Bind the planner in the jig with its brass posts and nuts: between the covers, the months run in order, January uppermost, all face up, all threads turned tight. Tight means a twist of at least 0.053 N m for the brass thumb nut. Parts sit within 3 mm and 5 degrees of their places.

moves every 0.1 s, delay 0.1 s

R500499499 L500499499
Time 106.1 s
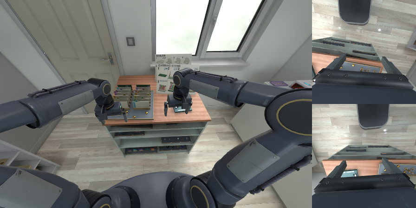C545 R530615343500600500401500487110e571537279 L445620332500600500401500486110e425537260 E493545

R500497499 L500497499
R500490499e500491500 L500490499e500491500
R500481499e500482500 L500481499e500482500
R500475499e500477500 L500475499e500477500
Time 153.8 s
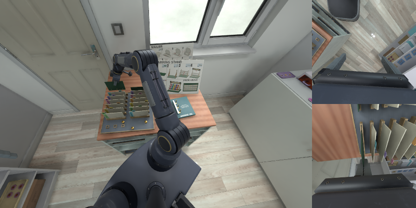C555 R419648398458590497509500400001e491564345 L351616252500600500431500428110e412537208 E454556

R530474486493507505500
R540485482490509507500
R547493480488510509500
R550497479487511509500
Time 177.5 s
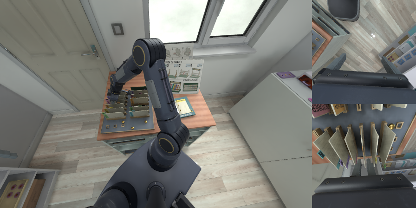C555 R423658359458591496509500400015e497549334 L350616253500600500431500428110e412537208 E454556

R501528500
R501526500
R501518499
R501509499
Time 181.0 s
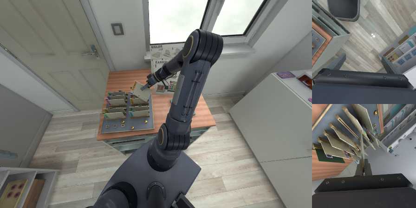C555 R479635371422561485473446420002e537542328 L350616253500600500431500428110e412537208 E454556

R549506503487511509500
R547509501487511509500
R547513499488511509500
R548516497488511509500
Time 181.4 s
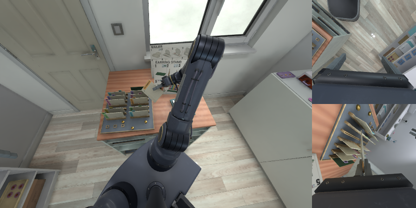C555 R497637373414549488470431435002e542547332 L350616253500600500431500428110e412537208 E454556

R548518496488511509500
R549520495488512509500
R549521495487512509500
R548521495487511509500
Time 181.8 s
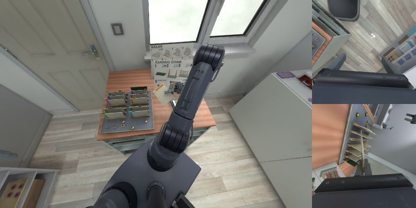C555 R518645372407536496470417453002e551557339 L350616253500600500431500428110e412537208 E454556

R548521495488511508500
R549521494488511508500
R548521495488511509500
R547521495488511509500e535539495
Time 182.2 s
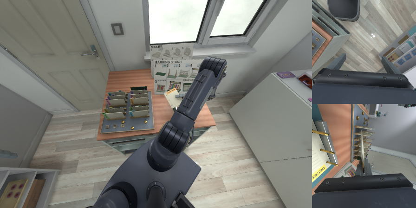C555 R541655370403523507477405477002e563572344 L350616253500600500431500428110e411538208 E454556

R544521495489510508500e539535485
R538519496491509506500e536531481
R525518497494506504500e528525482
R512516498497503502500e518518487
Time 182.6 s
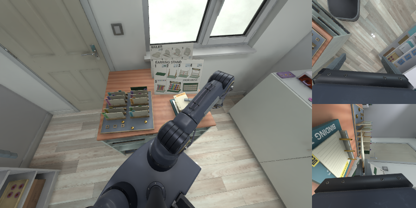C555 R557663369402514517484401493002e578588340 L350616253500600500431500428110e411538208 E454556

R504511499e511511492
R501507500500501500500e507506494
hold
hold
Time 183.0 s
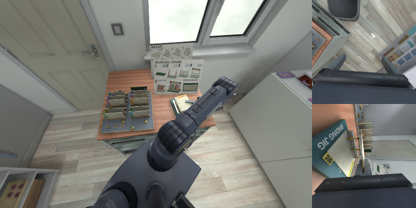C555 R560669369403513519486401497002e584593336 L350616253500600500431500428110e411537208 E454556

hold
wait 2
R499499498
hold
R499499498
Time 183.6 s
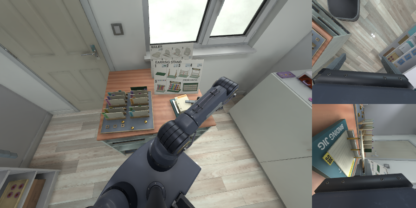C555 R560669369403513519486401497002e584594335 L350616253500600500431500428110e411538208 E454556

hold
hold
R500502499
R500505499
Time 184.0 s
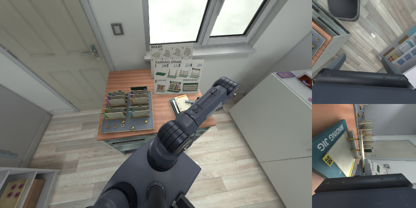C555 R560669369403513519486401497002e584593335 L350616253500600500431500428110e411538208 E454556

R500508499
R500509499501500498500
R499512499502500493500
R499513499503500488500
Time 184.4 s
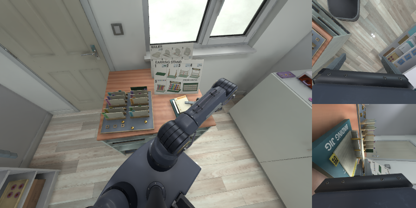C555 R559673369403515520484401496002e585596336 L350616253500600500431500428110e411538208 E454556

R499511498503500489500
R499508498502500491500
hold
hold
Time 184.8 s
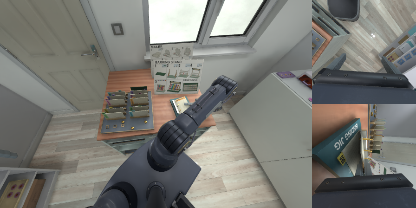C555 R559677368406528520470405492002e583592336 L350616253500600500431500428110e411538208 E454556

hold
R500499499500500500513
hold
hold
hold
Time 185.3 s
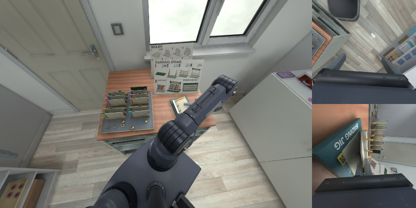C555 R559677368406528520470405492002e583592336 L350616253500600500431500428110e411538208 E454556

hold
hold
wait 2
R503500500501500499500
R509499501501500497500
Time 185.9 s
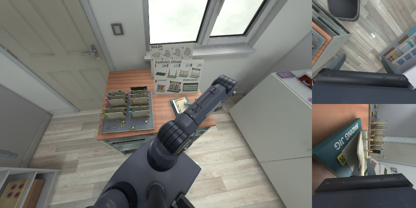C555 R559677369406528520470405492015e583592336 L350616253500600500431500428110e411538208 E454556

R519499503501500494500
R531499506502500490500
R537499508504500488500
R540498510504499486500
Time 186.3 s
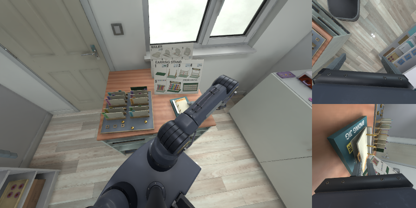C555 R569677371410538521460409490015e583591336 L350616253500600500431500428110e411538208 E454556

R525495508505497487500
R499489506507493489500
R475484504509489491500
R461482503510487492500
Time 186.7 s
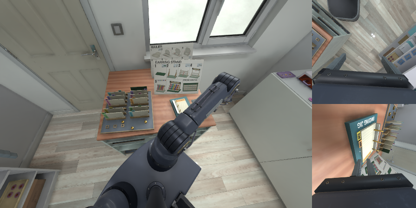C555 R575674374416551519446419479015e582587335 L350616253500600500431500428110e411538208 E454556

R456482502510486493500
R454482501510485493500
R453482501510485493500
R454484501509486493500
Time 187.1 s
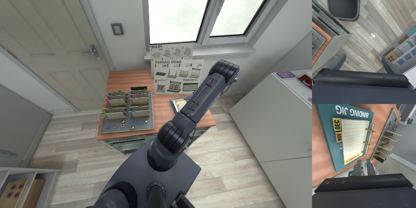C555 R559668375419557511444428459015e572572337 L350616253500600500431500428110e411538208 E454556

R455486502509486493500
R455487502510485493500
R455488502510485493500
R455490502510485493500
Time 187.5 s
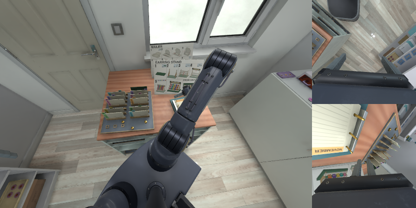C555 R539662376423564503448441438015e562561336 L350616253500600500431500428110e411537208 E454556

R455491502510485493500
R456491502510486493500
R456491502510486493500
R455492503510485493500
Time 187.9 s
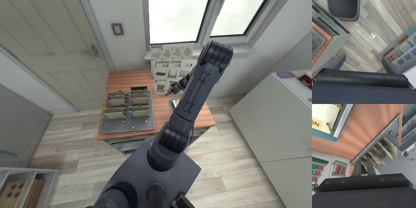C555 R518658378432573496460458419015e553553334 L350616253500600500431500428110e411537208 E454556

R455492503509485493500
R456492503510486493500
R457492503510486494500
R455492503510485494500
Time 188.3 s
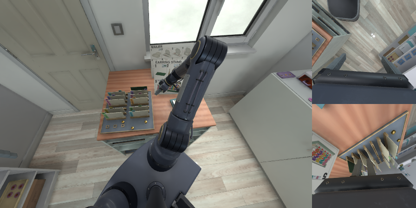C555 R499655379441580494475474407015e546549333 L350616253500600500431500428110e412537208 E454556

R456492504510486493500
R455492504510486493500
R458492504510486493500
R460494504509487494500
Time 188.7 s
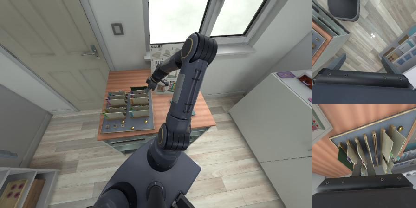C555 R483653381449586494492488401015e538547335 L350616253500600500431500428110e412537208 E454556

R467499502507489495500
R476505502506492496500
R486509501504495498500
R495511500
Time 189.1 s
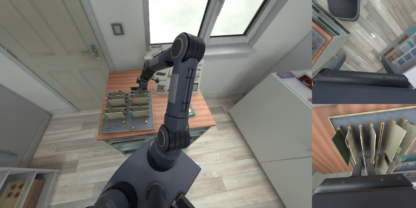C555 R467653383458591496509500400015e529548338 L350616253500600500431500428110e412537208 E454556

R500509499
hold
R501500499
hold
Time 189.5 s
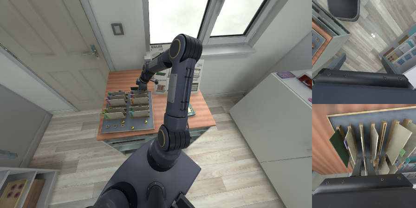C555 R467656383458590496510500400015e528550340 L350616252500600500431500428110e412537208 E454556

hold
R500506499
R501514499
R501523499
R501528500
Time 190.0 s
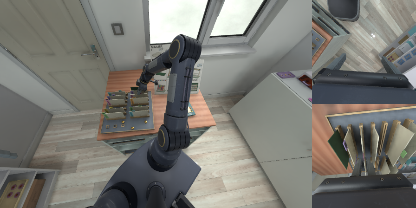C555 R467659383458590496510500400015e528551341 L350616253500600500431500428110e412537208 E454556

R500525499
R500518499
R501509499
hold
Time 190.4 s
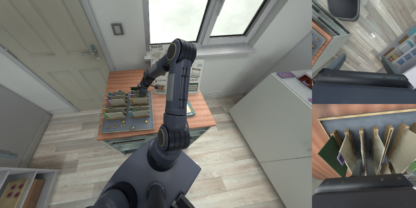C555 R467669383457590496509500400015e527557347 L350616252500600500431500428110e412537208 E454556

hold
hold
R500499499500500499484
hold
hold
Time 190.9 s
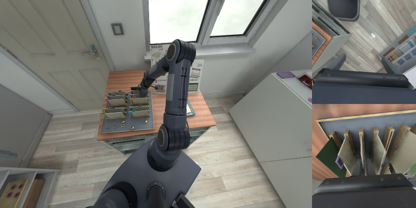C555 R467670383458591496509500400015e526558347 L350616252500600500431500428110e412537208 E454556

hold
hold
hold
hold
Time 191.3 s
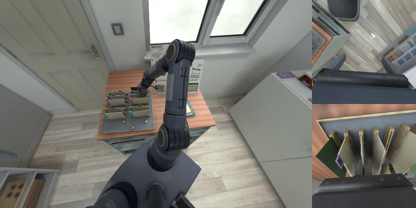C555 R467670383458591496510500400002e526557347 L350616252500600500431500428110e412537208 E454556

hold
hold
hold
R501499500
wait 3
R501494499
R501486499
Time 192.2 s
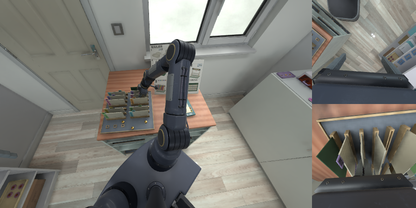C555 R467670383458591496510500400002e526557347 L350616252500600500431500428110e412537208 E454556

R501473499500501501500
R503466499499501501500
R510470499496503503500
R518481500493506505500
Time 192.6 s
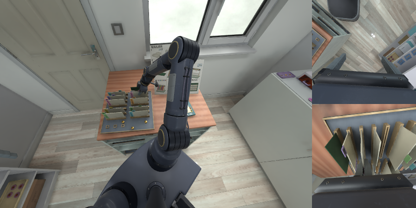C555 R467661383458590496508500400002e528552342 L350616252500600500431500428110e412537208 E454556

R526493501490510508500
R530500501488511509500
R532503501487511509500
R531503501488511509500
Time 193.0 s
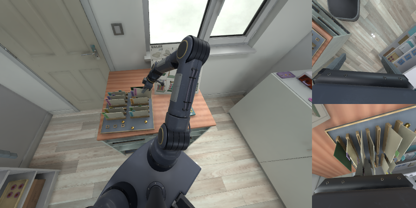C555 R477656383448585490497486401002e536552340 L350616253500600500431500428110e412537208 E454556

R531503501488512509500
R530503501488511509500
R532503502487511509500
R531502502487511509500
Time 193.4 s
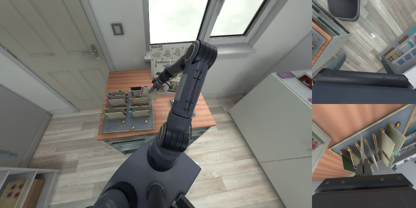C555 R488657384437576486485470406002e545557342 L350616253500600500431500428110e412537208 E454556

R532502501487512509500
R531502500488512509500e515514504
R532503498488511509500
R532503496487511509500
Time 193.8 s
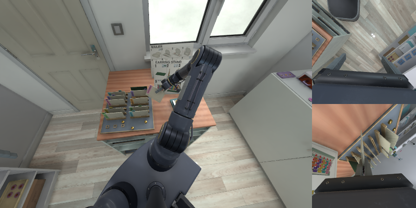C555 R503659385424563484474448418002e552562343 L350616253500600500431500428110e412537208 E454556

R533502495487511509500
R533502493487512509500
R533502491488512509500
R532502489488511509500
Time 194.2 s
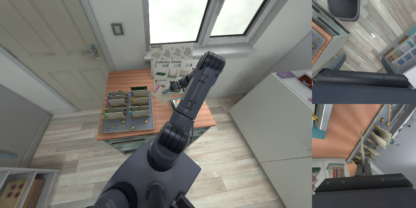C555 R517660383414549487470431435002e560569344 L350616253500600500431500428110e412537208 E454556

R532502488488511509500
R533502487488511508500
R533501486488511508500
R533501486488511509500
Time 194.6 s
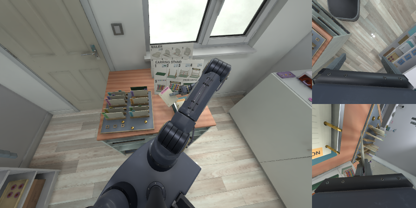C555 R531661379407536495470417454002e568575342 L350616253500600500431500428110e411537208 E454556

R534502486487512509500
R534502487488511509500
R533502487488511509500
R533503487488511509500
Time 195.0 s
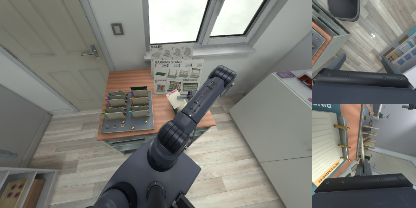C555 R545662374403524505475406475002e576581339 L350616253500600500431500428110e411538208 E454556

R530504488489510508500
R526505490491509507500
R517508493494506504500
R508511496497503502500
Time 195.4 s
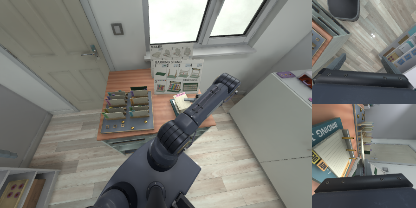C555 R558664369402514516484401493002e583589335 L350616253500600500431500428110e411538208 E454556

R502510498
R501507499
R500503499
hold
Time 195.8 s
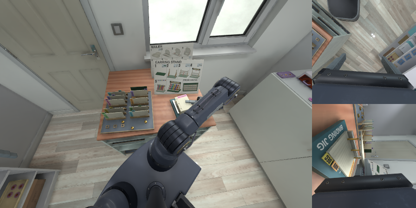C555 R560668369403513519486401497002e585593334 L350616253500600500431500428110e411538208 E454556

hold
hold
hold
R500502499
R500504499
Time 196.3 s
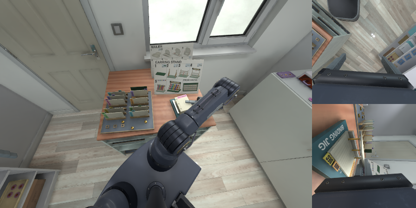C555 R560669369403513519486401497002e585593334 L350616253500600500431500428110e411538208 E454556

R500506499
R499508499
R499512499501500496500
R499513499502500491500
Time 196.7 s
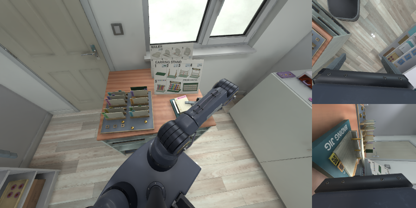C555 R560672369403514519486401497002e586596335 L350616253500600500431500428110e411537208 E454556

R499511499503500490500
R500508498502500492500
R500505498
hold
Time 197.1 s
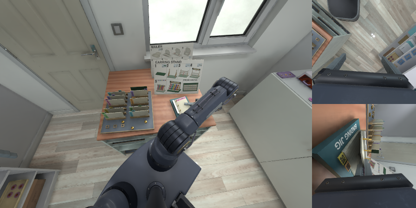C555 R560677368405525519473404494002e585594335 L350616253500600500431500428110e411538208 E454556

hold
hold
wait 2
R499498499
hold
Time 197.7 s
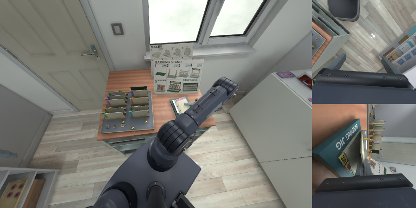C555 R559677368405525519473404494002e584594335 L350616253500600500431500428110e411538208 E454556

hold
hold
R500500499500500500513
hold
hold
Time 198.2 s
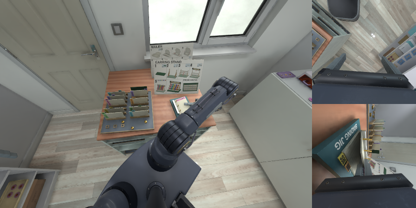C555 R559677368405525519473404494002e584594335 L350616253500600500431500428110e411538208 E454556

hold
hold
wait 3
R503499500501500499500
R509499502501500497500
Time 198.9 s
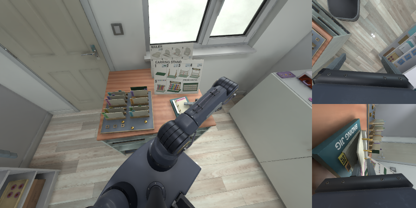C555 R559677368405525519473404494015e584594335 L350616253500600500431500428110e411538208 E454556

R520498504502500493500
R533498507503500489500
R539498508504500487500
R539498509504499486500
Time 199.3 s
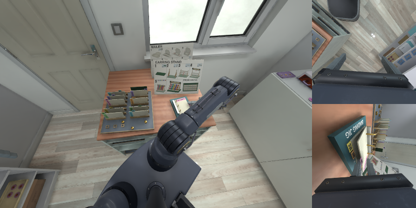C555 R569677371409535520462408490015e585593335 L350616253500600500431500428110e411538208 E454556

R521493508505497487500
R491486505506494490500
R465480502508491493500
R453477500508489494500
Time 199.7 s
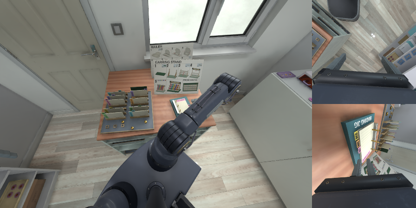C555 R573673374414548518449416481015e583587334 L350616253500600500431500428110e411538208 E454556

R450477499508488494500
R449477500508488494500
R449478500508488494500
R449479499508489494500
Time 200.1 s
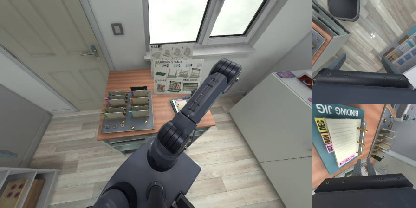C555 R552664375417554510446425462015e572570335 L350616253500600500431500428110e411538208 E454556

R449482499508489495500
R447484500509488495500
R448487500509488494500
R447489500509487494500
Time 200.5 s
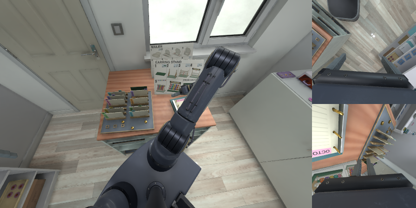C555 R530657375420560503448435444015e561558333 L350616253500600500431500428110e411537208 E454556

R446491500508488494500
R445494500509488494500
R446495500509487494500
R445496501509487494500
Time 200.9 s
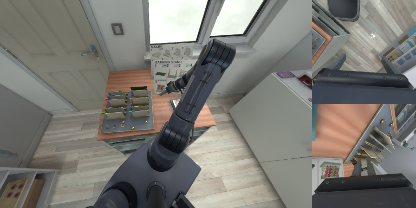C555 R510654375425566498453446430015e553551332 L350616253500600500431500428110e412537208 E454556

R446497501509488493500
R447497501509488494500
R446496501509488494500
R447496501509488494500
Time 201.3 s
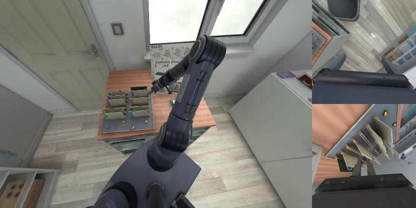C555 R484653376433574493465461414015e545549334 L350616253500600500431500428110e412537208 E454556

R446496501509487494500
R445497501509487494500
R446497502509488494500
R447497502509488494500
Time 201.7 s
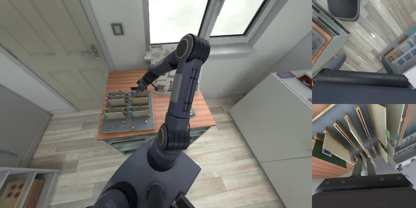C555 R461652377442581492480476405015e534550338 L350616253500600500431500428110e412537208 E454556

R447496502509488494500
R447496502510488494500
R447497501509488494500
R449498501509488494500
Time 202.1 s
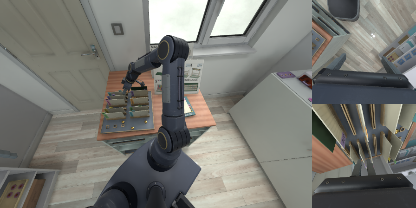C555 R438651378451587493496490401015e517552342 L350616252500600500431500428110e412537208 E454556

R457502501508490495500
R468507501506493496500
R482511501503496498500
R493512501
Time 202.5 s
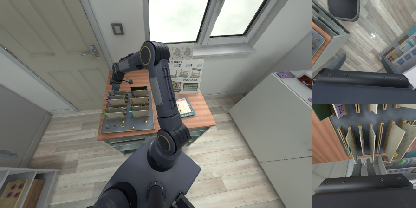C555 R423652378458590496508499400015e501556342 L351616252500600500431500428110e412537208 E454556

R499509500
R501505499
hold
hold
